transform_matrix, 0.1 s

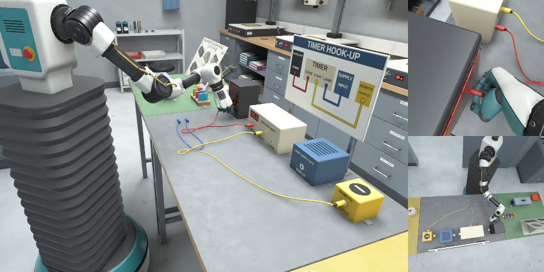R 489 -580 31, 62 -6 -79, -67 -57 -48, 1, tips 16 35 105, 18 58 108, 6 45 62, -10 43 55, -22 42 50. Base. Camera -805 -887 567, 84 29 -46, 33 -94 1
matrix: 0.419 -0.668 0.615 0.489 -0.818 -0.572 -0.063 -0.580 0.394 -0.477 -0.786 0.031; gripper: 0.001; thumb: 0.016 0.035 0.105; index: 0.018 0.058 0.108; middle: 0.006 0.045 0.062; ring: -0.010 0.043 0.055; little: -0.022 0.042 0.050
base: 0.000 0.000 0.000

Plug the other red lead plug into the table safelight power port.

matrix: 0.452 -0.644 0.617 0.488 -0.801 -0.597 -0.037 -0.580 0.392 -0.478 -0.786 0.030; gripper: 0.005; thumb: 0.017 0.031 0.106; index: 0.018 0.060 0.108; middle: 0.007 0.045 0.063; little: -0.021 0.042 0.050
